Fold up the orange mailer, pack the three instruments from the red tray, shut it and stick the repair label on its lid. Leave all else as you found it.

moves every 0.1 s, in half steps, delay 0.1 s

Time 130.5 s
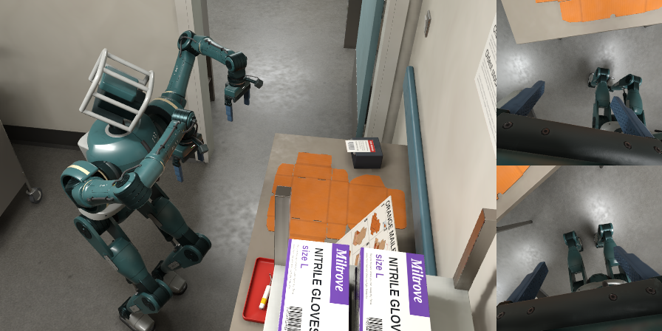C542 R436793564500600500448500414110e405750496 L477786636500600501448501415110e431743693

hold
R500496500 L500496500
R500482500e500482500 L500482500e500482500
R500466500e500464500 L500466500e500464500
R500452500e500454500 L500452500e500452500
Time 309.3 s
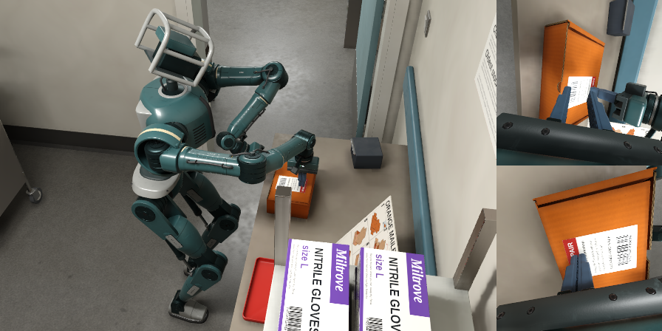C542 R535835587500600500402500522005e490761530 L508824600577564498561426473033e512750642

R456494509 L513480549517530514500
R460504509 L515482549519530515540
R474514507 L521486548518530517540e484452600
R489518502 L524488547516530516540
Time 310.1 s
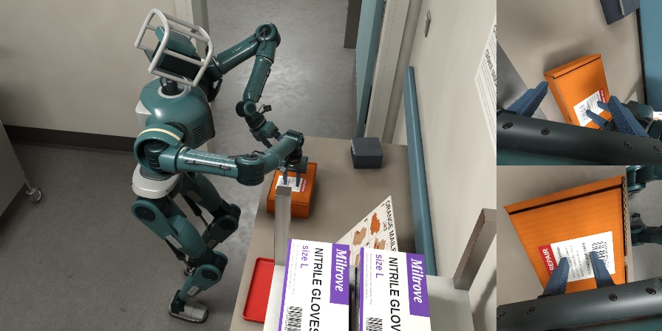C542 R526836589500600500402500522036e488760527 L518818621555582487553453429109e505731688

R489484502 L538496544517530514500e473530595
R481486504 L537496546519530515500e474542586
R475496505 L537496546519530515500e476542573
R477504506 L537496546518530517500e476540561
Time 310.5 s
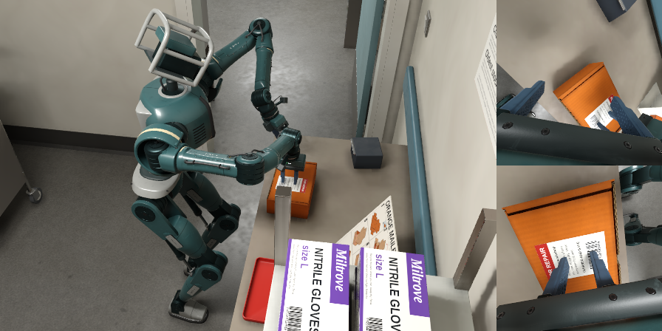C542 R523834589500600500402500522036e488759526 L525817629544589487542467416110e501736703

R485510504 L537496546517530514500e478526543
R492514502 L537496546517530514500
R498516499 L537496546517532514500
R500516500 L533496544517530514500
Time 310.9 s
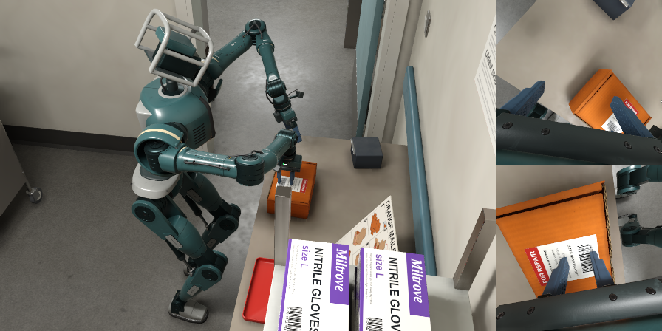C542 R520836590500600500402500522036e488759525 L532817639531594490526481405110e496742713

L520498528511518509500
hold
hold
hold
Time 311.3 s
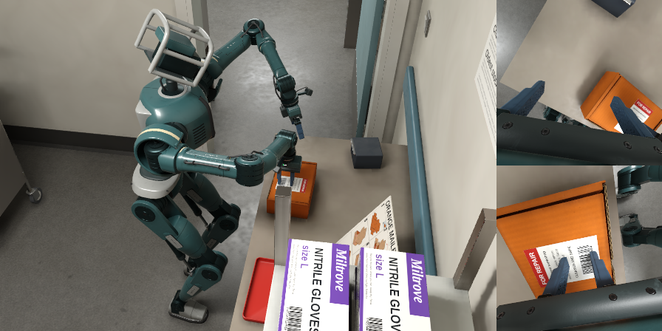C542 R520837590501600500402501522036e488759525 L535816644525597493516489402110e495742715

R500500500
R500484500501500503540
R499448490501500503540
R495418475500500500540 L500498500
R488428442500500500540e467454445
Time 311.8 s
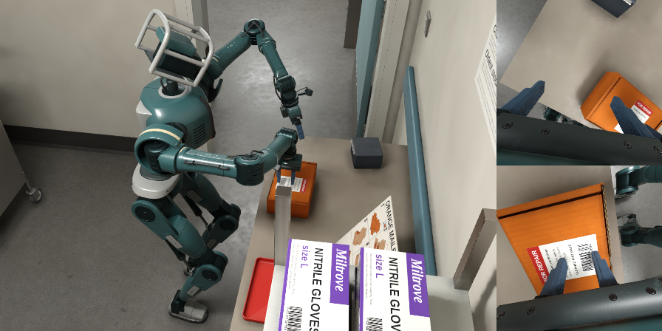C542 R520830588500600500402500522050e486755522 L536816644525597493516489402110e495742714

R482456411500500500540e455470424
R480472393500500500540e444482415
R478476392500500500537e437486417
R477476393
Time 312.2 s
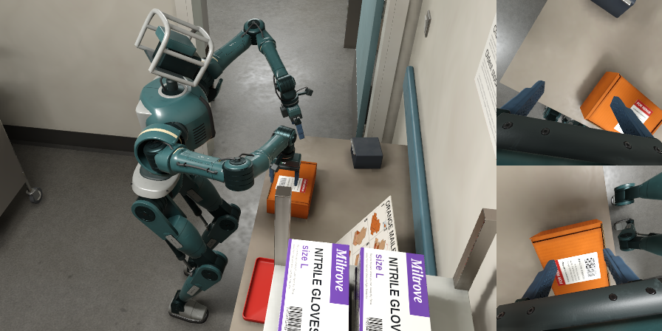C542 R517821573500600500402500522082e478750510 L536816644525597493516489402110e495742714

R480478400
R487488436
R495496475
hold
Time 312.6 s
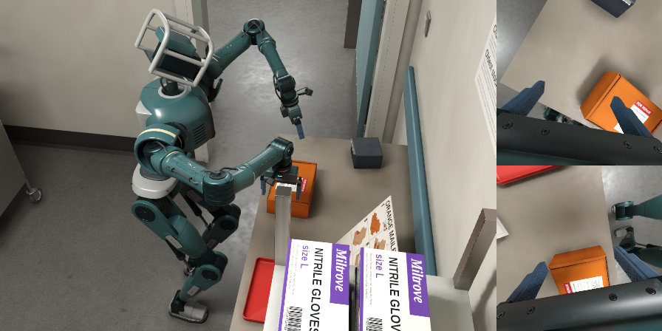C542 R514817553500600500403500522110e466749496 L535816644525597493516489402110e495742714

hold
hold
hold
hold
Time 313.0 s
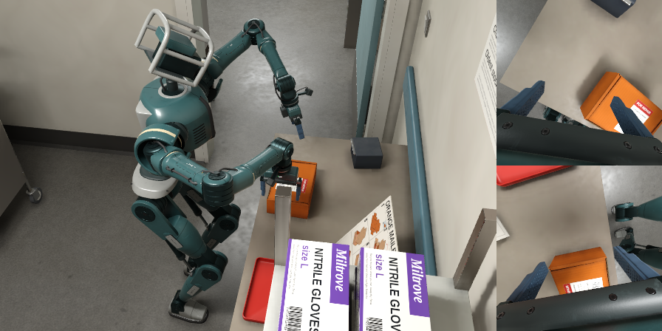C542 R514817553500600500402500522110e466749496 L536816644525597493516489402110e495742714

hold
hold
hold
hold
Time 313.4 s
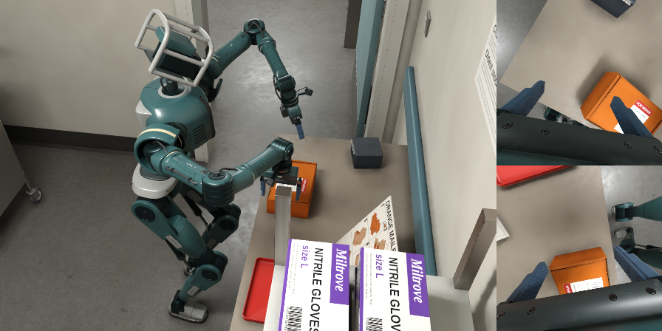C542 R514817553500600500402500522110e466749496 L536816644525597493516489402110e495742714

hold
hold
hold
hold
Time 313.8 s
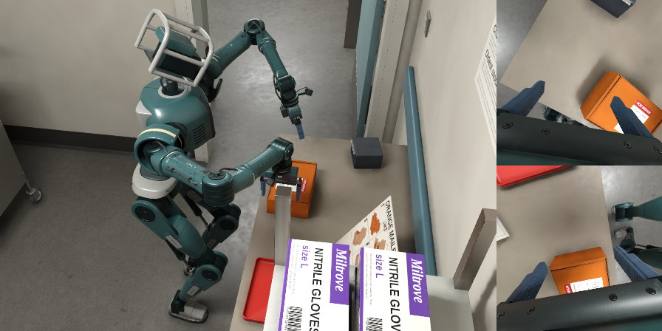C542 R514817553500600500402500522110e466749496 L536816644525597493516489402110e495742714

done
